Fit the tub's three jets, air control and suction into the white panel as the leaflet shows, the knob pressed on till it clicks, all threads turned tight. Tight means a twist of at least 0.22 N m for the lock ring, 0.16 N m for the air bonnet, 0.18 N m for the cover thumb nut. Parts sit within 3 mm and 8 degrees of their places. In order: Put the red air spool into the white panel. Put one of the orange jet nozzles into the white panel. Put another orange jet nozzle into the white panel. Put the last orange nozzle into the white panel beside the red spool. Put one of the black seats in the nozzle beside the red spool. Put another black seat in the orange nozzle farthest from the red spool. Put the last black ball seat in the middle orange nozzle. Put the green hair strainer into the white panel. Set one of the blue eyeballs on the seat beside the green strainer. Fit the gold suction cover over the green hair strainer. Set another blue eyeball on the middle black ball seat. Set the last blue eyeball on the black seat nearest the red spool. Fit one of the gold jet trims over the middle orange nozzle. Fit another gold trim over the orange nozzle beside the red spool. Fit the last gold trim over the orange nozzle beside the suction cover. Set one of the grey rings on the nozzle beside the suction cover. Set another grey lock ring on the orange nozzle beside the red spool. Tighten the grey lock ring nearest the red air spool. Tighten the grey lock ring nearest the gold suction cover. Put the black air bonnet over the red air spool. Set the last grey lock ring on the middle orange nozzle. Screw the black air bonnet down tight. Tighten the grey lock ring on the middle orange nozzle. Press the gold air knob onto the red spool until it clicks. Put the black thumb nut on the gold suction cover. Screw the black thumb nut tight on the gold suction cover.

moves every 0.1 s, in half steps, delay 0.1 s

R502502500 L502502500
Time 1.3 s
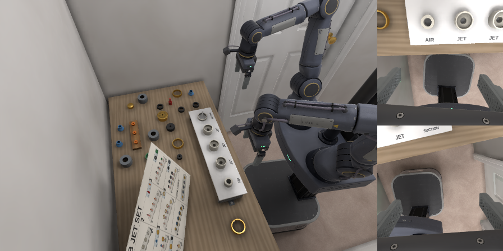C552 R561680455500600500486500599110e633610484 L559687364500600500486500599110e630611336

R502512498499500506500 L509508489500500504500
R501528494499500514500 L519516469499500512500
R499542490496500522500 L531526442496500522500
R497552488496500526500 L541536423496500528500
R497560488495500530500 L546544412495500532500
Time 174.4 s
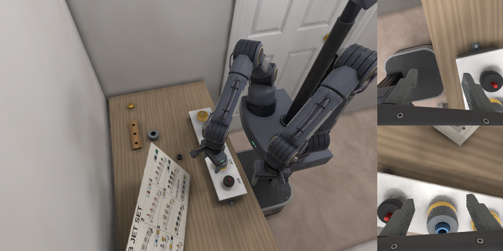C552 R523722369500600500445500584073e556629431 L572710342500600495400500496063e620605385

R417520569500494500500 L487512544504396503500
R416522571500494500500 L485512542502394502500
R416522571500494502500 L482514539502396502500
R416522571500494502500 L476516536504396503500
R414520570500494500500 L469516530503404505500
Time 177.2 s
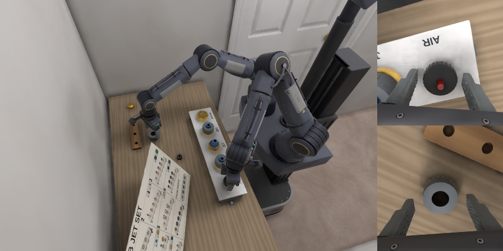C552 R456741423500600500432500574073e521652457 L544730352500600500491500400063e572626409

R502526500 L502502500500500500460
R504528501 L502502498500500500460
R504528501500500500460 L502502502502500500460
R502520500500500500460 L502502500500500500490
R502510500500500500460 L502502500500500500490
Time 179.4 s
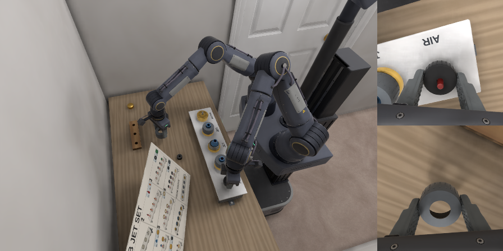C552 R470736419500600500432500574055e527641457 L544730352500600500492500400045e572626409

R570472478500452500500
R557478483500426498500
R553480482500406500500
R550480484500396500500
R550480484500396500500
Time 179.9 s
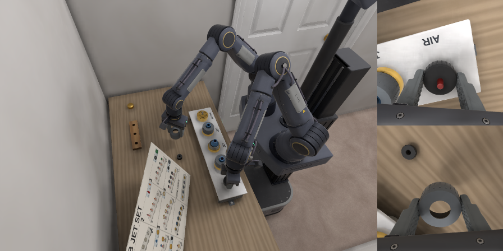C552 R487728413500600500405500532055e535631461 L544730352500600500491500400045e572626409

R550480484502396500500
R552480484502394500500
R550480484500396500500
R550480484500396500500
R552480484500394500500
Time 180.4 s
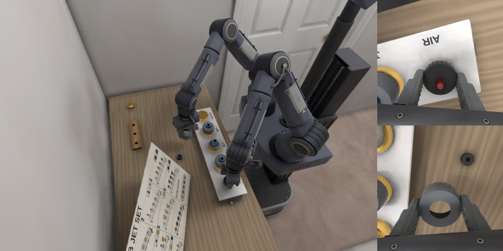C552 R500723408500600500418500443055e537628467 L544730352500600500491500400045e572626409

R552480484500394500500
R552482484500396500500
R552480484500394500500
R550480484500396500500
R553482482500392500500
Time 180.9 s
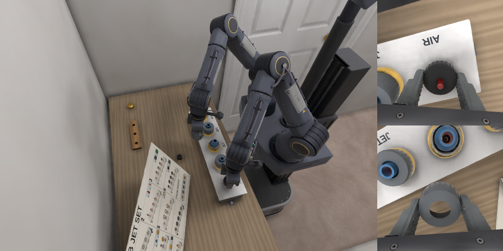C552 R513718404499600500498500400055e538627471 L544730352500600500491500400045e572626409

R553484482500394500500
R552486484500394500500
R555492483500394500500
R552500484502400500500
R542514486502420500500
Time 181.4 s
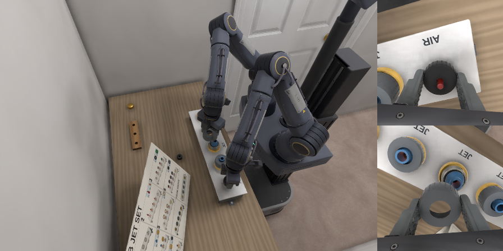C552 R526713400499600499581500441055e536628473 L544730352500600500491500400045e572626409

R528526491500444500500
R517522495498470498500
hold
R502502500500500500500
hold
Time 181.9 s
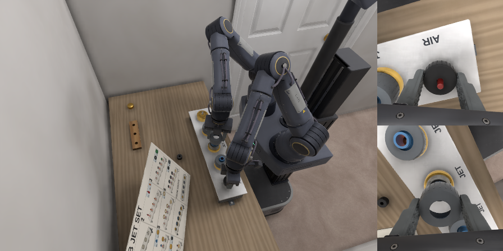C552 R532717398500600500598500481055e533631471 L544730352500600500491500400045e572626409

hold
R500506502
R499512504
R499522504
R502528502
R502530500
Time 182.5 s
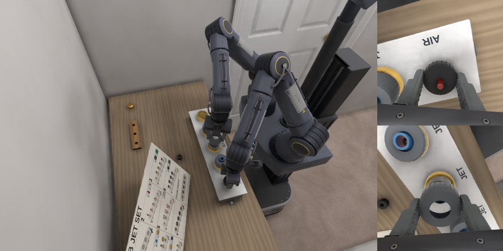C552 R532719398500600500598500481055e533632471 L544730352500600500491500400045e572626409

R502530500
R502526500
R502520500
R502514500
R502514500
